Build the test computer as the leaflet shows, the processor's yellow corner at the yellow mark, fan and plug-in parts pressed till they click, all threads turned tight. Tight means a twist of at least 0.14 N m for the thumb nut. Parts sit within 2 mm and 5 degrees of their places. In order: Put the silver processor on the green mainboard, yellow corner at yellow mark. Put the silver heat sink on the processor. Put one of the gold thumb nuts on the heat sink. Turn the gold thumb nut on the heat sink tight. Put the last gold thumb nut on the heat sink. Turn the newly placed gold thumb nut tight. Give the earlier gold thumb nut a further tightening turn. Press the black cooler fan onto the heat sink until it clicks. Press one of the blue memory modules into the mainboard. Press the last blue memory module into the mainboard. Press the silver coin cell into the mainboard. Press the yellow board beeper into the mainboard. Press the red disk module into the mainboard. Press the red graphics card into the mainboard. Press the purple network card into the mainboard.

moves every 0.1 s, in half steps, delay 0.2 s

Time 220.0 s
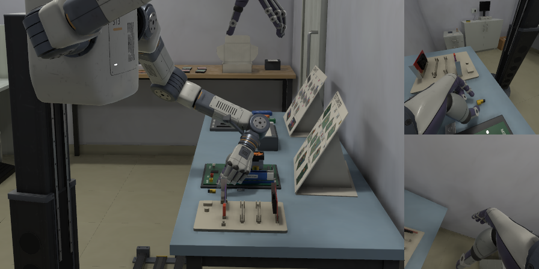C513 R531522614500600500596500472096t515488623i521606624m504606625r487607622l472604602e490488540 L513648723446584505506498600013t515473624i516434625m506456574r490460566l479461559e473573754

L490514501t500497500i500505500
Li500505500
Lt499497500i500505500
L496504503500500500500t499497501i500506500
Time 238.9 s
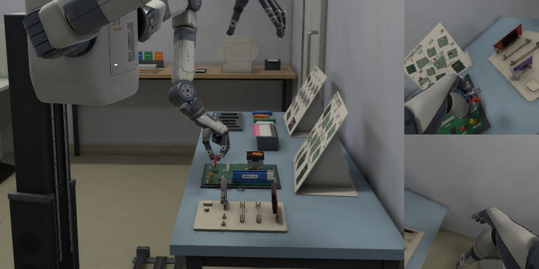C513 R531522614500600500596500472096t515488623i521606624m504606625r487607622l472604602e490488540 L510627731500600500400500506003t515462624i523444625m507444625r490457556l478458551e485505768

L492524604502498500500
L493536580
L496542549
L499536522
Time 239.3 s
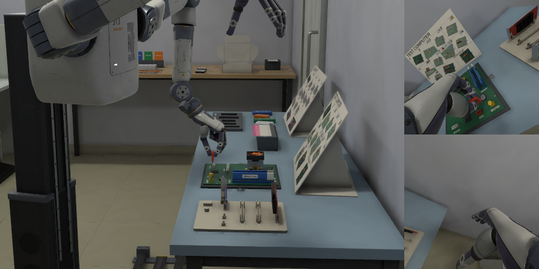C513 R531522614500600500596500472096t515488623i521606624m504606625r487607622l472604602e490488540 L508630752500600500400500506003t515462624i523444625m507444625r490457556l478458551e484502768

L501520506
hold
hold
hold
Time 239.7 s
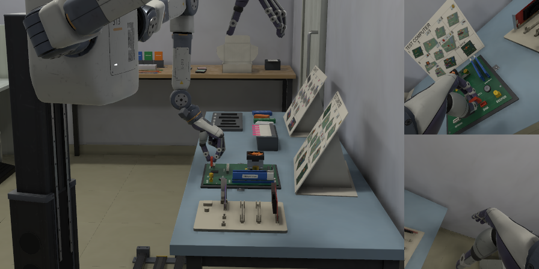C513 R532522614500600500596500472096t515488623i521606624m504606625r487607622l472604602e490488540 L507637759500600500400500505003t515462624i523444625m507444625r490457556l478458551e483508770

hold
hold
hold
L500516500500502502500
L502530500501502504500
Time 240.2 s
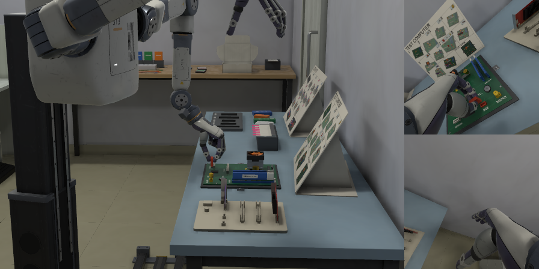C513 R531522614500600500596500472096t515488623i521606624m504606625r487607622l472604602e490488540 L508637759500600500400500505003t515462624i523444625m507444625r490457556l478458551e483508770

L502532500
L502522500500502502500
L500516500
L500512500
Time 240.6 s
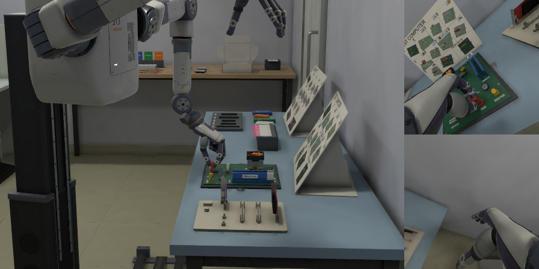C513 R531522614500600500596500472096t515488623i521606624m504606625r487607622l472604602e490488540 L508641759498600501400498506003t515462624i523444625m507444625r490457556l478458551e482512770

hold
hold
hold
hold
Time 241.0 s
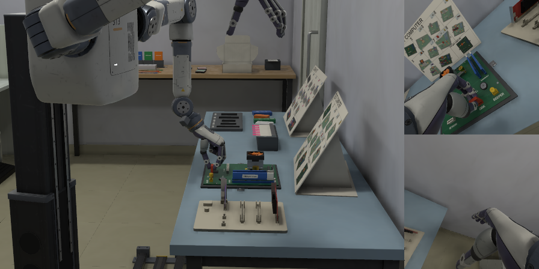C513 R531522614500600500596500472096t515488623i521606624m504606625r487607622l472604602e490488540 L508643759498600501400498507003t515462624i523444625m507444625r490457556l478458551e481514771

hold
L500504498t503477491i498511496m499511495
L500508498t504471486i498514494m498514492
L500512500t504471486
L500516500t504471486m499514493
L500518500500500500500m501513494
